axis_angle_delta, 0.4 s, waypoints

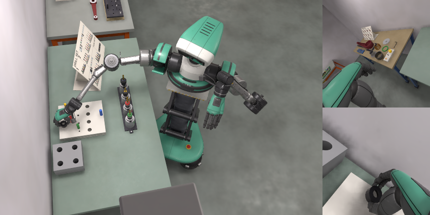R 514 -688 69, 0 0 -100, 47 -88 0, 35, tips 15 22 124, 24 72 125, 6 71 125, -10 41 58, -21 40 53. L 438 153 539, 0 0 -100, -100 0 0, 96, tips 15 12 123, 21 -106 124, 4 -106 125, -13 -107 122, -28 -104 102. Base. Camera 1257 59 1834, -52 -9 -85, -30 95 8

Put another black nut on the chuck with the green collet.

right position: -0.5 5.1 7.0; rotation: 0.00 0.04 1.00 10.7; gripper: 2.0; thumb: 0.1 1.8 -0.4; index: -0.1 -0.8 -0.2; middle: 0.0 -0.8 -0.3; ring: 0.0 0.1 -0.2; little: 0.0 0.1 -0.2
left position: -0.1 0.0 0.1; rotation: 0.83 0.33 0.46 0.1
base: 0.0 0.0 0.0
